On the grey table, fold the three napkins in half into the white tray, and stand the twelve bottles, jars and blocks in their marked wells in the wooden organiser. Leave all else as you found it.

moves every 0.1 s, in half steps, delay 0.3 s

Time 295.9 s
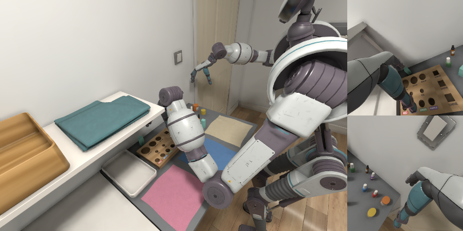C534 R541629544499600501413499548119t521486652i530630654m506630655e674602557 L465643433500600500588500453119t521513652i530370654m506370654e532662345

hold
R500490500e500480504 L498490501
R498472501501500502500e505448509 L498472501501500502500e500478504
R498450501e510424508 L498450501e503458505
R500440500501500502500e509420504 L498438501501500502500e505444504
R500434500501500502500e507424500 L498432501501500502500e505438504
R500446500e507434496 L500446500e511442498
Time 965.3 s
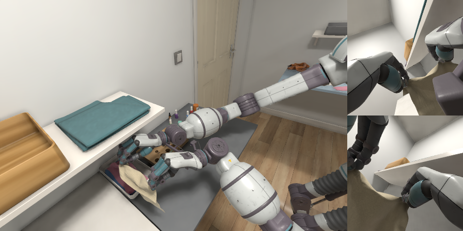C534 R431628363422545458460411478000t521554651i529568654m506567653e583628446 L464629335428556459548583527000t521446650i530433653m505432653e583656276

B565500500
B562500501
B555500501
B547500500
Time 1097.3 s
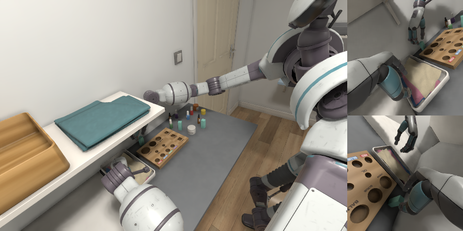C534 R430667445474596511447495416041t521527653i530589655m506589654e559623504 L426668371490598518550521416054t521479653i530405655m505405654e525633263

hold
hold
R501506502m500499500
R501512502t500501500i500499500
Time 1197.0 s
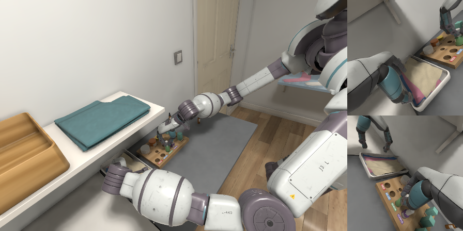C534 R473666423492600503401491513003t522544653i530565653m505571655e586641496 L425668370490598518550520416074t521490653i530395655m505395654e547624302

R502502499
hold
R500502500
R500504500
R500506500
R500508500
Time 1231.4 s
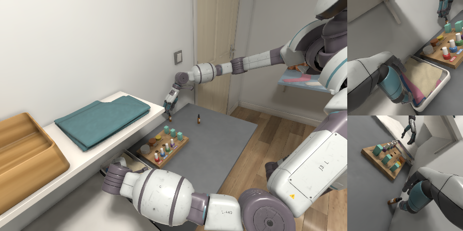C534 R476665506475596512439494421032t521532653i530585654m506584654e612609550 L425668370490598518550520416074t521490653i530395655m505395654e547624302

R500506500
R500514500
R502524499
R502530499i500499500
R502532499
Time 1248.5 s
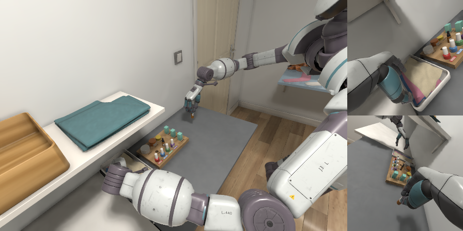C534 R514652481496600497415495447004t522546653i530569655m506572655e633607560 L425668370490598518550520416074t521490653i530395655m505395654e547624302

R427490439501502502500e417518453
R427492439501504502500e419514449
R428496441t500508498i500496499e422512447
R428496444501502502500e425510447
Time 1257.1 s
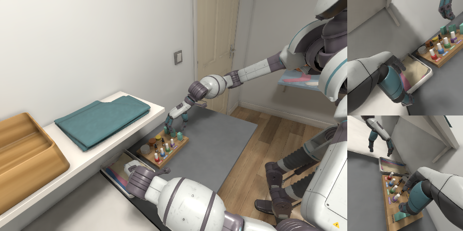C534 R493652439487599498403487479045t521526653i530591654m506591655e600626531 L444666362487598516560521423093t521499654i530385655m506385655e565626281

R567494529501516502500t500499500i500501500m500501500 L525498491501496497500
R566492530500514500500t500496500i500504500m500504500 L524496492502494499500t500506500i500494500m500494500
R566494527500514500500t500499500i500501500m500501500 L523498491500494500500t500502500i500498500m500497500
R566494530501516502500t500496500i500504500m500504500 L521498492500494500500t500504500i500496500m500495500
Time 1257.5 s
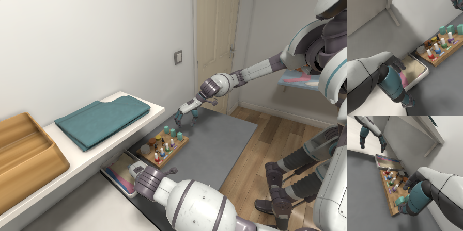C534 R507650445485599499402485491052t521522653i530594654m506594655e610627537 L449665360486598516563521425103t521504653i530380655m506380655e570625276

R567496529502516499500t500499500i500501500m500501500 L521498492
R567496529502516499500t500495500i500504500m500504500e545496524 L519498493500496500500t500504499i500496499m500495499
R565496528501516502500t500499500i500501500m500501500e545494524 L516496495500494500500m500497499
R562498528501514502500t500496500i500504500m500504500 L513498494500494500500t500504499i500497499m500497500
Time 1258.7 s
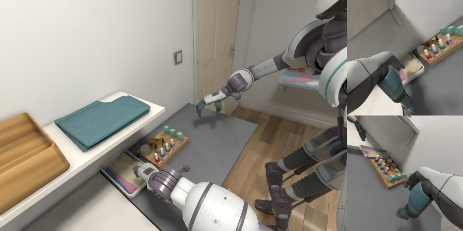C534 R538648459482598503403482516083t521506653i530610655m505610655e634627549 L458664357485598515570521432119t521514652i530375655m506370654e578623268

Rt500489499i500510500m500511500
Rt500491499i500508499m500509500
hold
hold
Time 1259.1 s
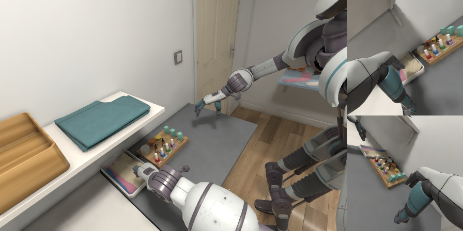C534 R538648459483598503403482516113t521491653i530625655m505625655e634627548 L458664357485598515570521431119t521514652i530375655m506370654e578623268

hold
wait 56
L510494496500498500500
L523488491499496498500
L538480486499496498500
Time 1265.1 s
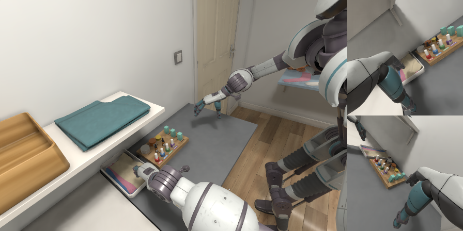C534 R538648459483598503403482516119t521486652i530630654m505630655e634627548 L458664357485598515570521431119t521514652i530375655m506370654e578623268

L549474481500494500500
L555470478500494500500
L555472478500494500500
L553472479502494499500e534448453
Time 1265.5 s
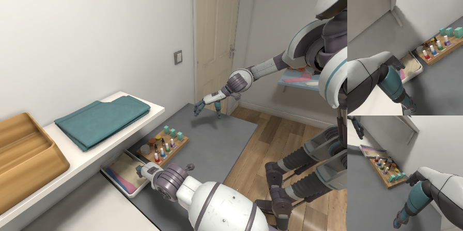C534 R538648459483598503403482516119t521486652i530630654m505630655e634627548 L465660354485598514572521434119t521514652i530375655m506370654e583618262

L549474481501494497500
L540478485
L527486490500498500500
L513494494
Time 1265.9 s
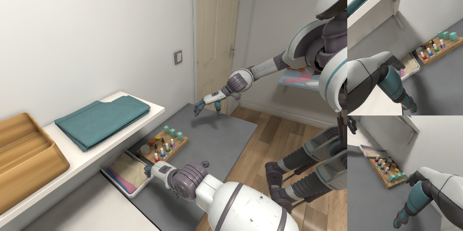C534 R538648459483598503403482516119t521486652i530630654m505630655e634628548 L476654350484598513575521437119t521514651i530375655m506370654e591608252

hold
hold
hold
hold
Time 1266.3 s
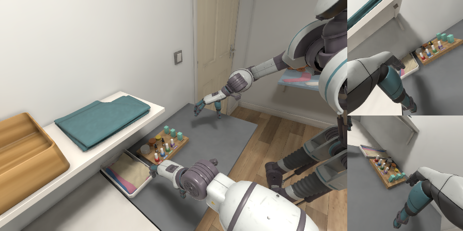C534 R538648459483598503403482516119t521486652i530630654m505630655e634628548 L480652348484598513576521438119t521514651i530375655m506370654e593604249

hold
hold
hold
hold
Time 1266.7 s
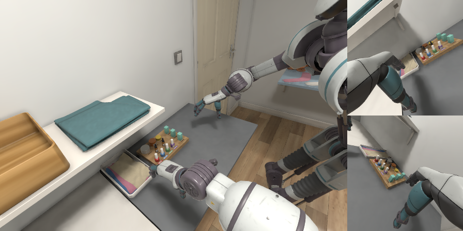C534 R538648459483598503403482516119t521486652i530630654m505630655e634628548 L480652348484598513576521438119t521514651i530375655m506370654e593604249

hold
hold
hold
hold
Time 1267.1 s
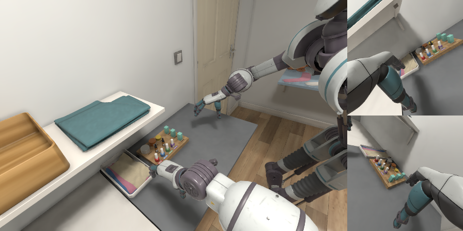C534 R538648459483598503403482516119t521486652i530630654m505630655e634628548 L480652348484598513576521438119t521514651i530375655m506370654e593604249

done
